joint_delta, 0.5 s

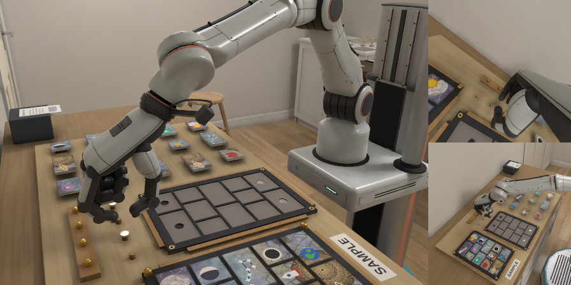R joints -20 34 71 -32 49 19, 792 229 52, -1 -1 -100, 100 -3 -1, 6, tips 25 47 155, 25 87 157, 9 62 105, -14 57 94, -31 55 84. Torso joints 380. Base. Camera 910 821 442, -41 -82 -39, -89 45 0

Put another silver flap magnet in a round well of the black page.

R501505505503480513501i500500500m500500500r500500500l500500500 B500500500
